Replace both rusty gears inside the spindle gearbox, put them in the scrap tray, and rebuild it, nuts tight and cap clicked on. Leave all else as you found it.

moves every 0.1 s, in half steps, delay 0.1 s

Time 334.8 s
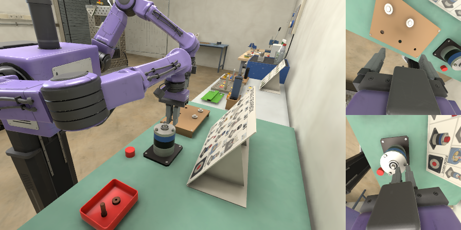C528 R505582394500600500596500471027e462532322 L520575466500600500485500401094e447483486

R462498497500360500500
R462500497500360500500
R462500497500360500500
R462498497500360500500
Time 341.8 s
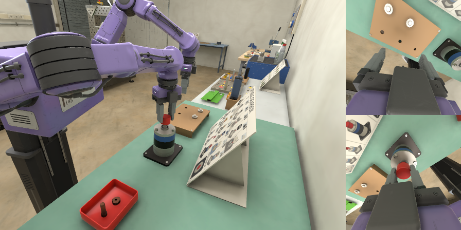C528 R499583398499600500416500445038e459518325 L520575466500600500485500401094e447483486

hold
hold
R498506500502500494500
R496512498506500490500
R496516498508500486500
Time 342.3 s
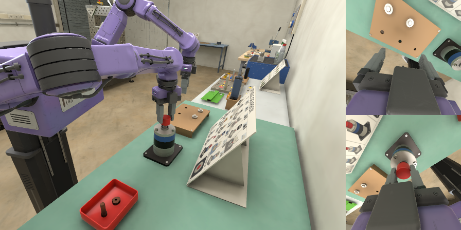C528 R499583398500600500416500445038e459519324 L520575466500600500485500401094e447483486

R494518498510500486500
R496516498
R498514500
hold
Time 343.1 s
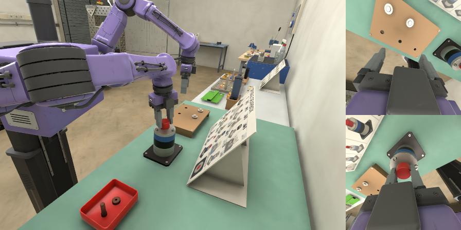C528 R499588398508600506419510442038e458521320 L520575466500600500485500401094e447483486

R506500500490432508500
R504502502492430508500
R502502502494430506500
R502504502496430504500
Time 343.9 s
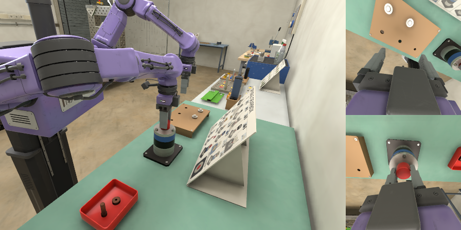C528 R499588398500600500481500402038e460520326 L520575466500600500485500401094e447483486

hold
hold
R500504500
R500510500
R500514500
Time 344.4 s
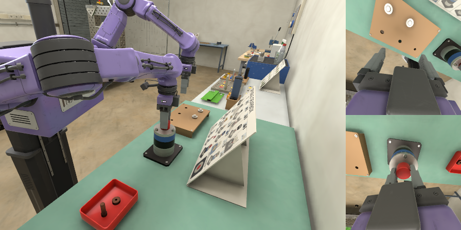C528 R499588398500600500485500401038e460520325 L520575466500600500485500401094e447483486

R500516500
R500516500
hold
R502508500
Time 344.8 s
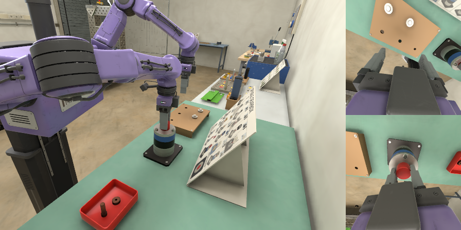C528 R499589398500600500485500401038e460520325 L519575466500600500485500401094e447483486

R502502500
R502498500
R502494500
hold
hold
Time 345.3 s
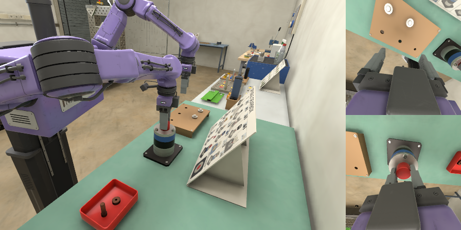C528 R499589398500600500485500401038e460520325 L520575466500600500485500401094e447483486

R502496500
R502500500500500500518
hold
hold
hold
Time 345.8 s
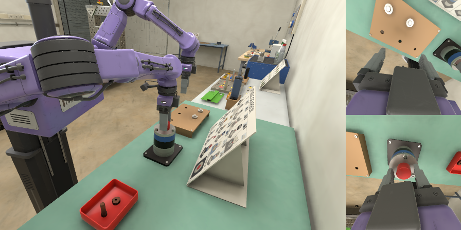C528 R500589398500600500485500401056e460520325 L520575466500600500485500401094e447483486

R498496500
R498476498
R494454492
R481442470
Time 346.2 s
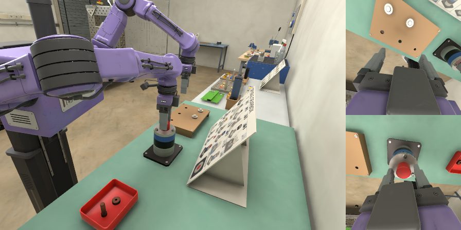C528 R499587398500600500485500401056e460519325 L520575466500600500485500401094e447483486

R463444441500500500538
R450456419
R442468409
R446478415
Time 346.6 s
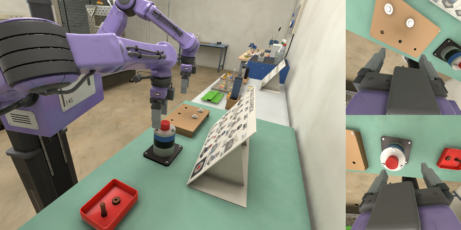C528 R493578388501600500485500401094e454514317 L520575466500600500485500401094e447483486

R453482429
R465488447
R475492463
R486496480
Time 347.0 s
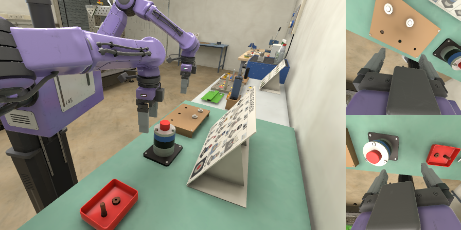C528 R486575376501600500485501401094e445513304 L520575466500600500485500401094e447483486

R494498490
hold
hold
hold
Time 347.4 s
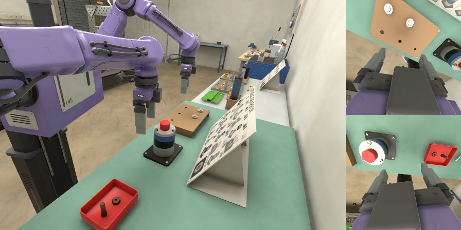C528 R485575374500600500485500401094e443513302 L520575466500600500485500401094e447483486

hold
hold
hold
hold
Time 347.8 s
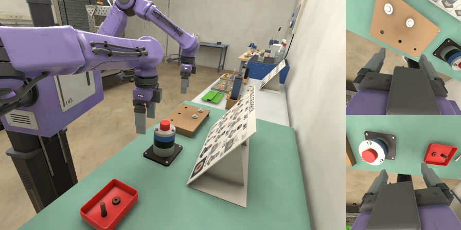C528 R485575374500600500485500401094e443513302 L520575466500600500485500401094e447483486

hold
hold
hold
hold
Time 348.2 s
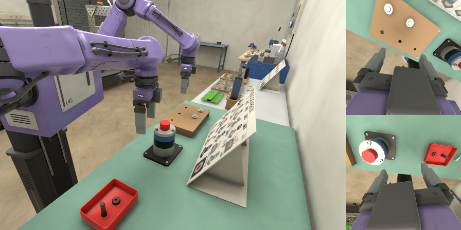C528 R485575374500600500485500401094e443513302 L520575466500600500485500401094e447483486

done
